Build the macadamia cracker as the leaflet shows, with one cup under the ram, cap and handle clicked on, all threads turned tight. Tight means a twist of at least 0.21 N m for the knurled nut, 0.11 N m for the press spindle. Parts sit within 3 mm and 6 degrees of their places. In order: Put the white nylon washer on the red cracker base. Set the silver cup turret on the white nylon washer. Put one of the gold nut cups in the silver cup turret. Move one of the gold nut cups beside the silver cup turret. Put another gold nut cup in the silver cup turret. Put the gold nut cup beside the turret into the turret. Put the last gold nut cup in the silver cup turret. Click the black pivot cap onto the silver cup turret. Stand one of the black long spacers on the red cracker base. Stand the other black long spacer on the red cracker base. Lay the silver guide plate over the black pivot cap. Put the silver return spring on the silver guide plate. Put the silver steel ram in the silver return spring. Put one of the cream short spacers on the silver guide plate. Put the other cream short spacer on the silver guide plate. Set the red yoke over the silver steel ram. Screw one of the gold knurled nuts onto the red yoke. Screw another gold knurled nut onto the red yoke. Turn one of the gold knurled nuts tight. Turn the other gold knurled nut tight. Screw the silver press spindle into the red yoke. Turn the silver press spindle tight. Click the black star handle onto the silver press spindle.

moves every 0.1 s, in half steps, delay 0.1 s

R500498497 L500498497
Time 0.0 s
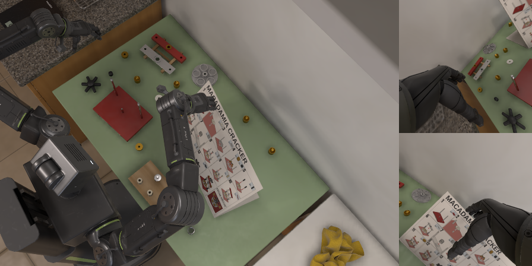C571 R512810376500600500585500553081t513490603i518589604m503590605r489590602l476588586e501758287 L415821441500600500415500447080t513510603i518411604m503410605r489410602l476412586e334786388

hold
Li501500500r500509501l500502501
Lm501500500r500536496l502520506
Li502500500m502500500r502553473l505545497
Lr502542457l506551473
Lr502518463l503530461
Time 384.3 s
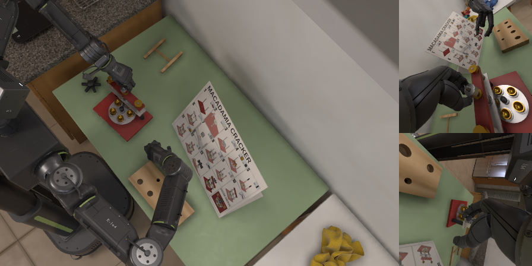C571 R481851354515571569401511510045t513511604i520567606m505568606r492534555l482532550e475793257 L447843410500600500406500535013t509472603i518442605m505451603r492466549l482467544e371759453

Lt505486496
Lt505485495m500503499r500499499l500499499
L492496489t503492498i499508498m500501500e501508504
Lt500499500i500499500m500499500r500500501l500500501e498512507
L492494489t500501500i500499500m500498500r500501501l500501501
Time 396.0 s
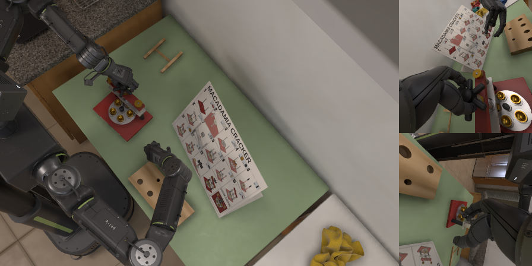C571 R481851354515571569401511510045t513511604i520567606m505568606r492534555l482532550e476793257 L449840408501600502402500521036t512488604i518439605m506438604r492464547l482465543e369779459

L497502502
L497498502
L496496501
L496494501
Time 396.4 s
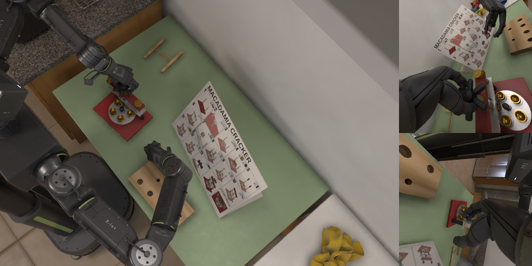C571 R481851354515571569401511510045t513511604i520567606m505568606r492534555l482532550e476793257 L449839408500600502402500521037t512488604i518439605m506438605r492464547l482465543e369779459

hold
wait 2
L497494502t501490499i501505499m499505499
Lt500501500i500501500m500501500
L496490501i500499500m500499500
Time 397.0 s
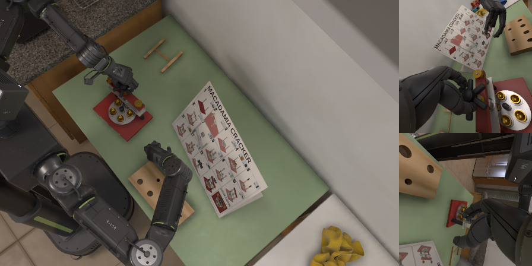C571 R481851354515571569401511510045t513511604i520567606m505568606r492534555l482532550e475793257 L449839408500600501402500521038t513488604i518438605m506437605r492464547l482465543e369779459

L496488498t500501500i500498500m500498500
L495478484t500502500i500498500m499498500
L497470462t500502500i500498500m499498500
L496478422498502501500t500507500i501490500m499491500r500501503l500501503
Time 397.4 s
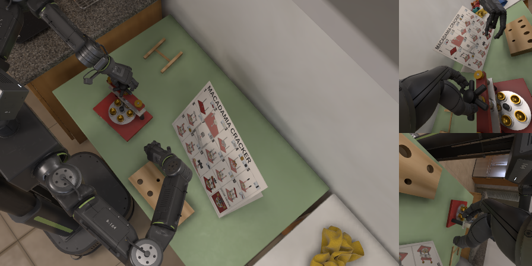C571 R481851354515571569401511510045t513511604i520567606m505568606r492534555l482532550e475793257 L449837407500600502402500521043t512491605i518435605m506434606r492464547l482465543e369778459

L494494386497504500500t501509500i502486500m500490500
L492508368497502500500t500505500i502491500r500501506l501502505e593500460
L490512364r500501504l500501503
L489510380497498500500i501501500r500500503l500500502
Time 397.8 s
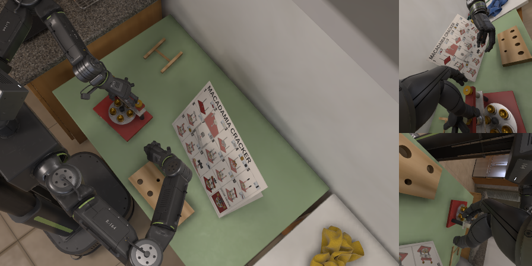C571 R481851354515571569401511510045t513511604i520567606m505568606r492534555l482532550e475793257 L448836390500600501402500522061t512498605i520423606m506425606r492465552l482467547e378777455

L489508400r500500502l500500501
L491510432l500500501
L493512458l500500501
Lr500500501l500500501
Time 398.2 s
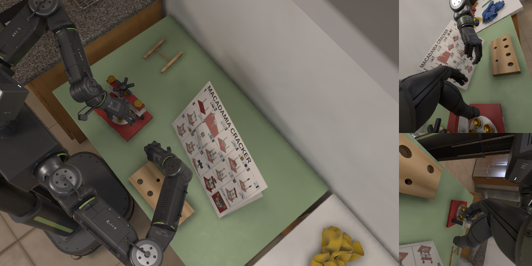C571 R481851354515571569401511510045t513511604i520567606m505568606r492534555l482532550e476793257 L447838374500600500402500521061t512498605i520424606m506424606r492466554l482467549e392777447

L495506494
Lr500501501
hold
hold
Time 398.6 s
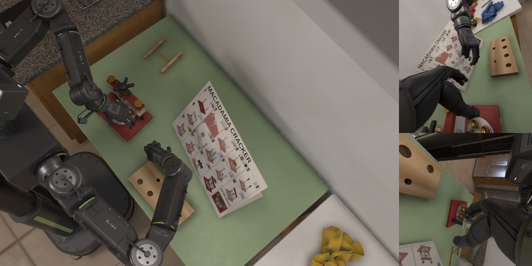C571 R481851354515571569401511510045t513511604i520567606m505568606r492534555l482532550e476793257 L447839373500600500402500521061t512498605i520424606m506424606r492466555l482467549e394779446

hold
hold
hold
hold
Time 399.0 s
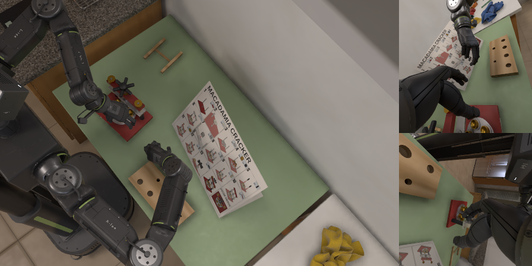C571 R481851354515571569401511510045t513511604i520567606m505568606r492534555l482532550e475793257 L447839373500600500402500521061t512498605i520424606m506424606r492467556l482467549e394779446

hold
hold
hold
hold
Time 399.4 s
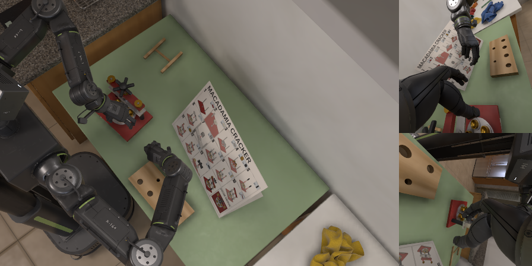C571 R481851354515571569401511510045t513511604i520567606m505568606r492534555l482532550e475793257 L447839373500600500402500521061t512498605i520424606m506424606r492467556l482467549e394779446

done
